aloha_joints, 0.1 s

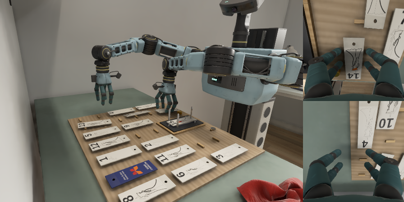R joints 113 42 -123 68 -68 81 109, 576 -323 80, 0 0 -100, -2 100 0, 55, tips 19 -36 131, 19 36 131, -19 36 131, -19 -36 131. L joints 98 -22 -98 81 -87 82 16, 302 -193 33, 10 1 -100, 6 -100 0, 56, tips 19 36 131, 19 -36 131, -19 -35 131, -19 36 131. Torso joints 581. Base. Camera 837 515 357, -51 -80 -31, -85 53 3
[1.711, -0.385, -1.706, 1.414, -1.511, 1.437, 0.281, 0.50, 0.019, 0.036, 0.131, 0.019, -0.036, 0.131, -0.019, -0.035, 0.131, -0.019, 0.036, 0.131, 1.969, 0.725, -2.145, 1.191, -1.183, 1.408, 1.902, 0.49, 0.019, -0.036, 0.131, 0.019, 0.036, 0.131, -0.019, 0.036, 0.131, -0.019, -0.036, 0.131, 0.581, 0.000, 0.000, 0.000]

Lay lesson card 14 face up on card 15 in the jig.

[1.698, -0.387, -1.724, 1.413, -1.522, 1.420, 0.283, 0.41, 0.019, 0.031, 0.131, 0.019, -0.031, 0.131, -0.019, -0.031, 0.131, -0.019, 0.031, 0.131, 1.969, 0.725, -2.145, 1.191, -1.183, 1.408, 1.902, 0.49, 0.019, -0.036, 0.131, 0.019, 0.036, 0.131, -0.019, 0.036, 0.131, -0.019, -0.036, 0.131, 0.581, 0.000, 0.000, 0.000]
